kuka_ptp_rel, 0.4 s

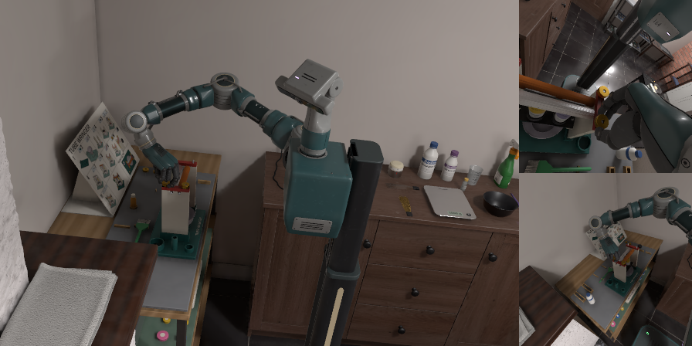R joints 105 39 -113 81 133 -100 -124, 486 -176 258, 0 -2 -100, -95 30 0, 19, tips 15 29 124, 24 63 125, 7 63 126, -10 40 61, -21 39 55. Torso joints 714. Base. Camera 210 1233 1194, -1 -85 -52, -99 -5 10

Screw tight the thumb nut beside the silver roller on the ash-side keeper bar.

PTP_REL {A1 3.37, A2 12.82, A3 -2.21, A4 10.62, A5 3.21, A6 24.00, A7 34.20}
GRIP(3.6)
SET_thumb({thumb_x 0.8, thumb_y 3.1, thumb_z -1.0})
SET_index({index_x -0.1, index_y -1.1, index_z 0.4})
SET_middle({middle_x -0.6, middle_y -2.3, middle_z -0.8})
SET_ring({ring_x 0.1, ring_y 0.4, ring_z -3.0})
SET_little({little_x -0.6, little_y 0.6, little_z -2.5})
